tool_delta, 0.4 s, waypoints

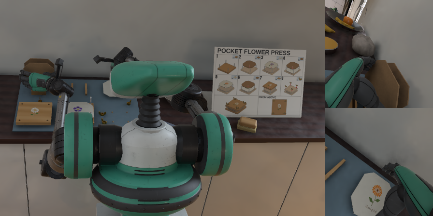R -68 1133 1665, 0 100 -1, -15 1 99, 96, tips 15 -28 114, 21 121 115, 4 122 115, -13 123 112, -29 119 90. L -388 1101 1634, -16 34 93, 99 1 16, 96, tips 16 20 118, 21 -116 118, 4 -115 120, -13 -113 119, -28 -107 101. Base. Camera 1184, 7 60 80, 99 -12 0

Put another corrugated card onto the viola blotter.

Rt500499500i500500500m500500500r500500499l500500500 L506500497500500500500t498495502i499507503m500503501r500503501l500500500 B500500500
